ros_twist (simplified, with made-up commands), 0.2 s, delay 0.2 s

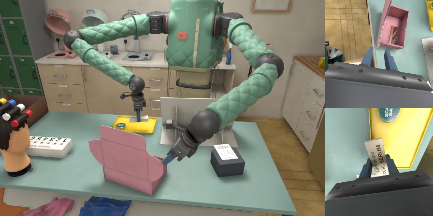R 562 -197 972, 1 -1 -100, -91 -42 0, 38. L 1013 113 1102, -9 -58 -81, -99 13 1, 33. Base. Camera 1653 296 1638, -85 -27 -45, -30 95 0

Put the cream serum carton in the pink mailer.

right_twist: {linear: {x: 0.263, y: 0.041, z: 0.009}, angular: {x: 0.01, y: 0.01, z: 1.03}}
right_gripper: {position: 0.001}
left_twist: {linear: {x: 0.003, y: 0.000, z: -0.003}, angular: {x: 0.00, y: 0.00, z: 0.00}}
left_gripper: {position: 0.033}
cmd_vel: {linear: {x: 0.000, y: 0.000}, angular: {z: 0.00}}
